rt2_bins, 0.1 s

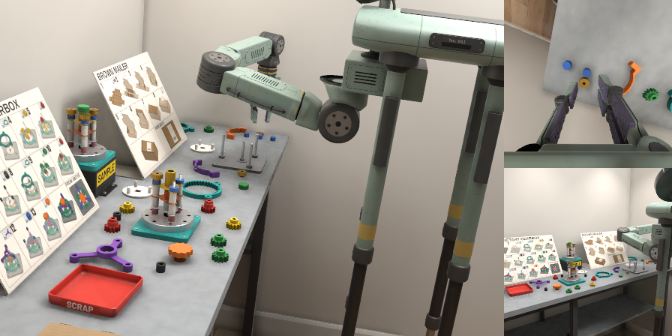R 509 -377 76, 4 -6 -100, 90 43 0, 35. Base. Camera 110 1742 600, 18 -93 -31, -97 -22 10

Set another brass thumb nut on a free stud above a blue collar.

0 128 125 123 128 128 114 182 128 128 128
